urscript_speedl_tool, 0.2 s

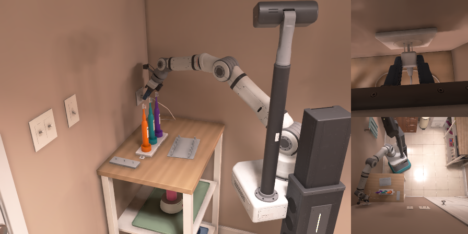R -174 709 1713, -50 85 18, 34 0 94, 25. Base. Camera 884, -1 44 90, 100 2 0

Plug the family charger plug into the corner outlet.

speedl(in_tool([0.023, -0.004, 0.013, 0.00, 0.00, 0.00]), a=5)
rq_move(252)
set_base([0.000, 0.000, 0.00])
